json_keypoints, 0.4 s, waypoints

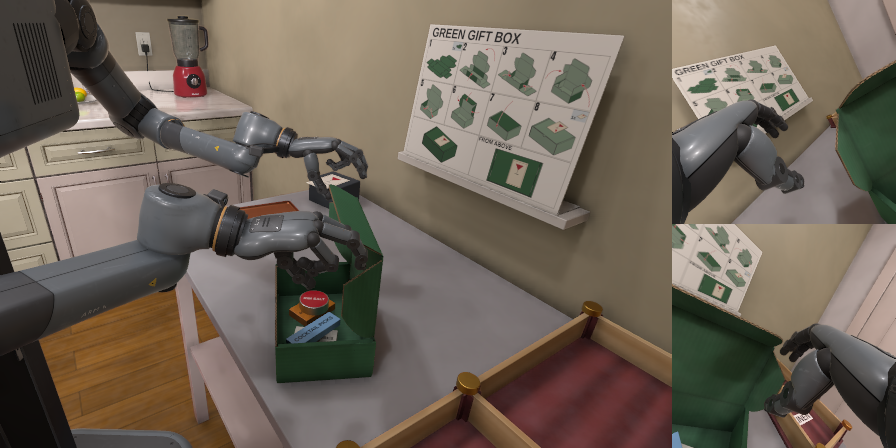R 568 -106 213, 61 13 -78, 79 -14 60, 69, tips 16 4 123, 27 90 125, 6 90 124, -13 40 67. L 592 227 215, 58 -21 -79, -81 -1 -59, 70, tips 16 -3 123, 28 -90 124, 6 -90 125, -13 -40 67. Base. Camera 559 -601 529, 2 89 -45, 100 0 4
{"right": {"points": [494.8, -121.6, 306.2, 533.2, -99.9, 185.9, 603.7, -112.4, 239.4], "thumb": [16.3, 3.9, 123.2], "index": [27.5, 89.9, 124.9], "middle": [5.6, 89.8, 124.5], "ring": [-13.1, 40.2, 66.5]}, "left": {"points": [522.2, 251.7, 309.1, 555.7, 226.3, 188.0, 628.4, 227.6, 241.5], "thumb": [16.5, -3.2, 123.5], "index": [27.6, -90.4, 124.5], "middle": [5.6, -89.6, 124.5], "ring": [-13.1, -40.3, 66.6]}, "base": [0.0, 0.0, 0.000]}

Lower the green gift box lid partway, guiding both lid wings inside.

{"right": {"points": [503.0, -113.6, 300.1, 557.9, -108.2, 184.4, 620.1, -104.5, 248.9], "thumb": [16.4, 3.8, 123.2], "index": [27.3, 90.1, 124.9], "middle": [5.6, 90.0, 124.5], "ring": [-13.2, 40.3, 66.2]}, "left": {"points": [527.7, 242.4, 301.5, 580.5, 230.7, 185.2, 642.2, 217.3, 249.6], "thumb": [16.7, -3.4, 123.5], "index": [27.4, -90.4, 124.5], "middle": [5.6, -89.7, 124.5], "ring": [-13.1, -40.4, 66.8]}}
